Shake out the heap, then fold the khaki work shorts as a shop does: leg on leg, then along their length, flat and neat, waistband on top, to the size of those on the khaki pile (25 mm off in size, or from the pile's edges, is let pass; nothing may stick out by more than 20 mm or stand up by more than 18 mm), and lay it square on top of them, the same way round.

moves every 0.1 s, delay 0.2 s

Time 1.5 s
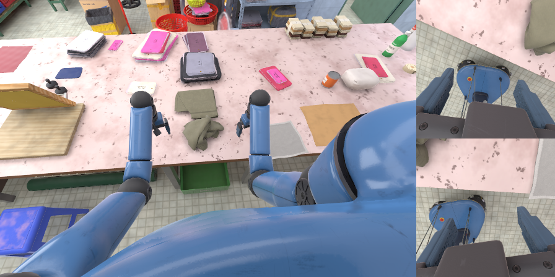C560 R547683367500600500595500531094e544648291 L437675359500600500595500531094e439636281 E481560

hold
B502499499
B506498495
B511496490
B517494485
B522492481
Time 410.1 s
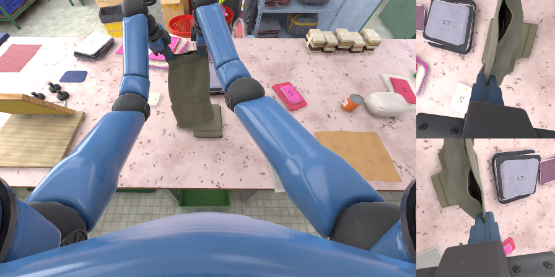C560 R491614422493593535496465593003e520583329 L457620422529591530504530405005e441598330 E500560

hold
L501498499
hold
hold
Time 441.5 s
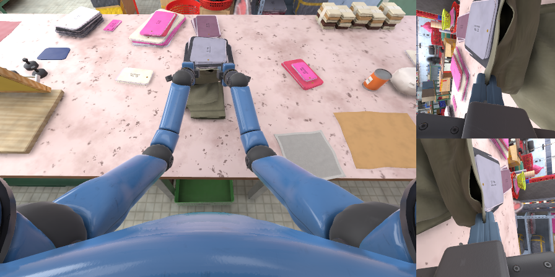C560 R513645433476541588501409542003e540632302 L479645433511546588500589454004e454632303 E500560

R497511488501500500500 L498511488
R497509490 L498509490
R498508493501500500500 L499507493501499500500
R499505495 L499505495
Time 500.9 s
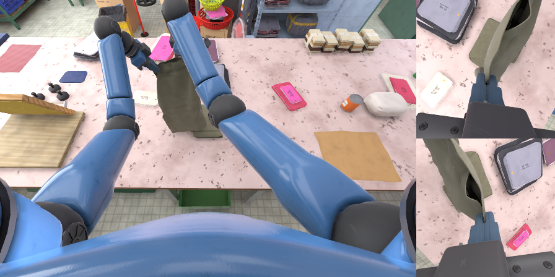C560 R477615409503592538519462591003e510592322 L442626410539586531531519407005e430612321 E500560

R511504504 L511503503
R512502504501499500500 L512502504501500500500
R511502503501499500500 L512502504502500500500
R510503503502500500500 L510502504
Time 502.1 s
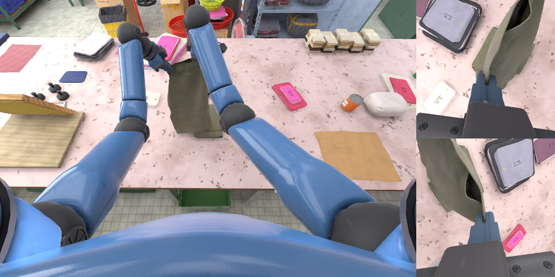C560 R491619415502590544518457588003e518600322 L456630416537585538533526409005e438614321 E500560

R504500501501500500500 L503500502
hold
hold
hold
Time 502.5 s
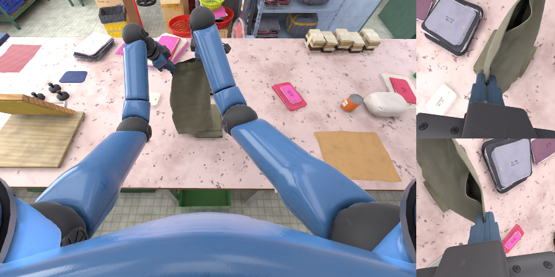C560 R493620416501589545517455588003e519601322 L459630417537585538532527409005e439613321 E500560

hold
L501499499501499500500
R500498499
hold
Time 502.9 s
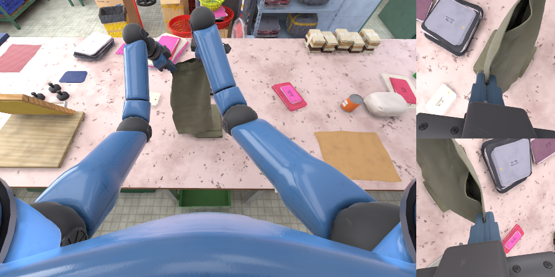C560 R493620416501589545517455588003e519601322 L459630417537584539533527409005e439614321 E500560

hold
hold
hold
hold
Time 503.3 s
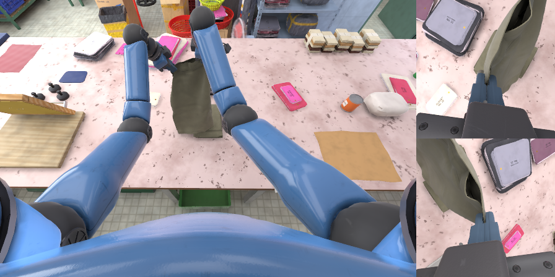C560 R493620416501589545517455588003e519601322 L459630417537584539533528410005e439614321 E500560

hold
hold
hold
hold
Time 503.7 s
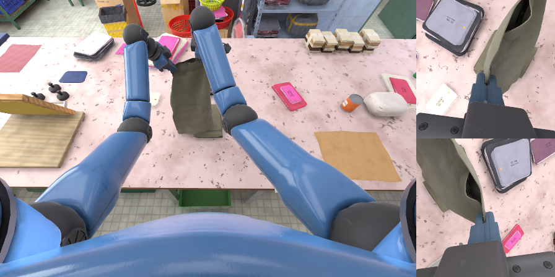C560 R493620416501589545517455588003e519601322 L459630417537584539533528410005e439614321 E500560

hold
R501500499
R502501500501500501500 L501500500501500501500
R504503501502500501500 L503501501502500501500
R505504501503499502500 L504502501502499502500
R505505502503499502500 L504502502503499502500
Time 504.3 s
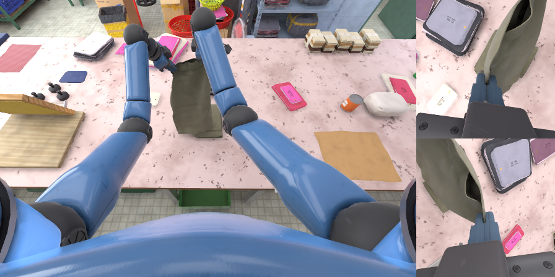C560 R494621416500589546518455587003e520602321 L459631417536584540533529410005e440614321 E500560

R505505503503499502500 L504502503504499502500
R504505503503499502500 L504502504503499502500
R504506503503500502500 L504502504503500502500
R505505504503500502500 L503502504503500502500
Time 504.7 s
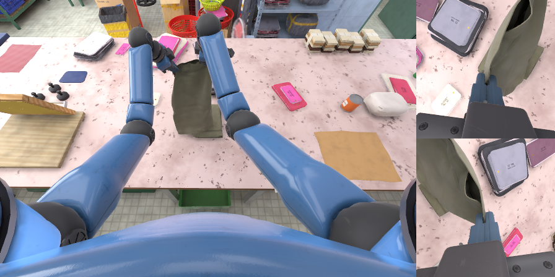C560 R496623418497587550518451586003e522606320 L461632419533584544533534412005e441616320 E500560

R505504504504499503500 L503502505504499502500
R504504505504499503500 L504501505504499502500
R504504506504500502500 L504500506504499503500
R504503506504500502500 L503500507504499502500
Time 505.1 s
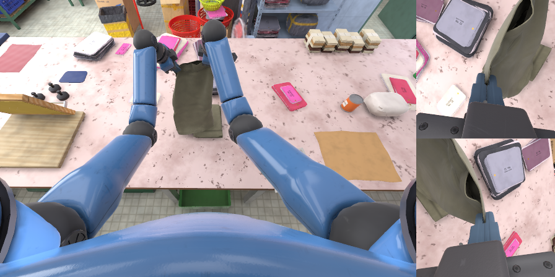C560 R498626420493584554519448583003e525609319 L463634421530582548532539414005e443616319 E500560

R504503507504499502500 L503500508505499502500
R503502508504499502500 L503500508505499502500
R503502508505499501500 L503500508504500502500
R503502508505500501500 L502500508504500501500
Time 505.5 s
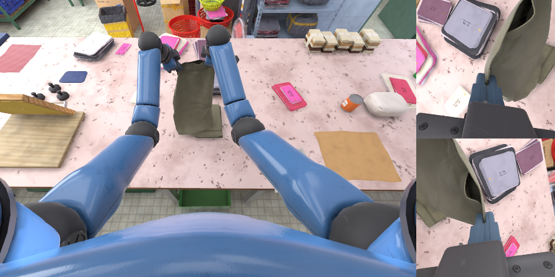C560 R500628424490580559520444580003e527611318 L464634425526580554532545417005e445616319 E500560

R502501508504500501500 L502499508505499501500
R502500507503499501500 L501498507504499501500
R502500506503499501500 L501498507503500501500
R501499505503500501500 L501498506503500500500
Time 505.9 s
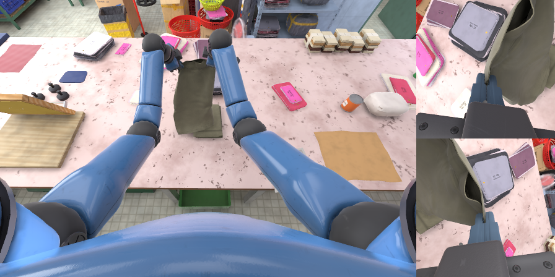C560 R501628427489577563520440577003e528612318 L465634429525578558532550419005e446616319 E500560

R500499503 L501499503
R500499501 L500499501
R500499500
hold
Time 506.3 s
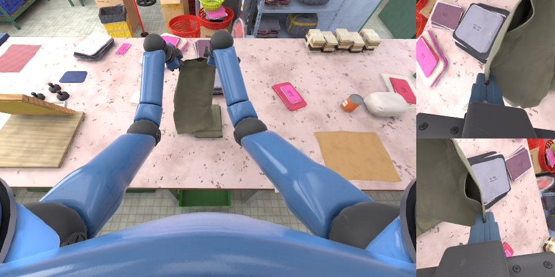C560 R501629429488575565521438576003e529612318 L465635431525576560532552421005e446615320 E500560

hold
hold
hold
hold
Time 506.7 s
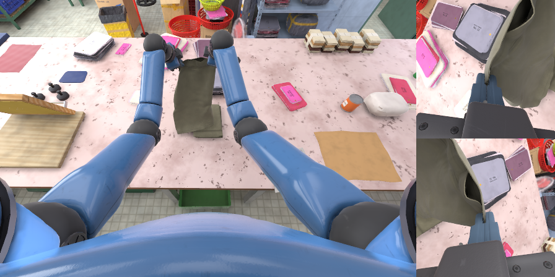C560 R501629429488575565521438576003e529612319 L465634431525576560532552421005e446615320 E500560

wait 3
R500498499 L500498500
R501497499500501500500 L501497500501501501500
R501496500 L501495501
R501496500501502500500 L501495502501501500500
R501496500 L501495503500502500500
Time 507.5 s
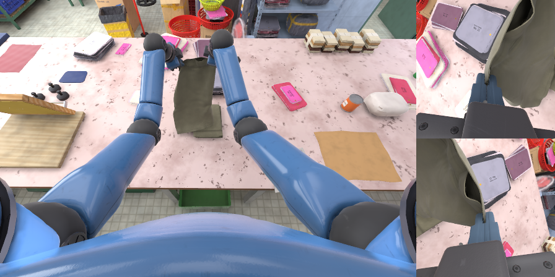C560 R502628429489575565522438576003e528611319 L465634431525576560531552420005e446615320 E500560

R501495500500502501500 L501494503500503501500
R502495501500503501500 L502494504
R502496501 L502495504501502500500
R502497501500502500500 L502496503501503501500
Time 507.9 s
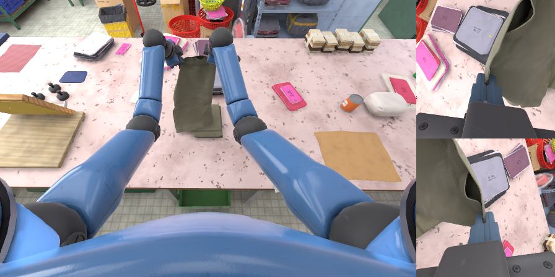C560 R502626430490575565525438575003e528610319 L466632433526577559528552419005e446611323 E500560

R503497501500503501500 L502495504
R502497501501503501500 L503496504500502500500
R503497502 L503497504500502500500
R503498502500502500500 L502497504501502501500
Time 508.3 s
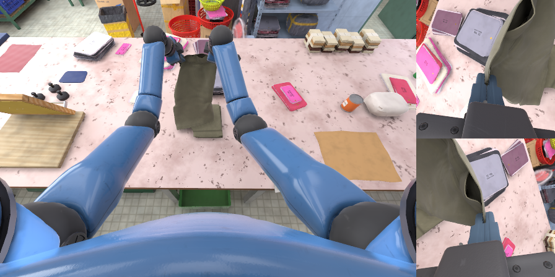C560 R503625431492575566528438574003e528610320 L467630435527577558525552419005e446608325 E500560

R503498501 L503497503
R502499501500501501500 L503498502501501500500
L502498501
L500498500500501500500
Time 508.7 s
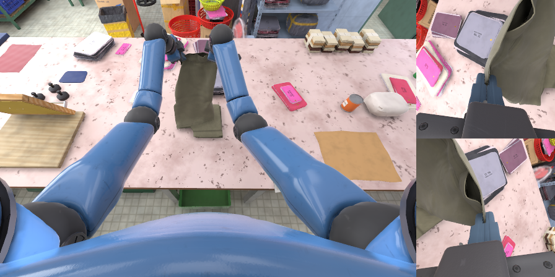C560 R504625432493575566530439573003e528609320 L468630437528577558523553418005e447606326 E500560

R500498499 L500499500
hold
hold
L500498499
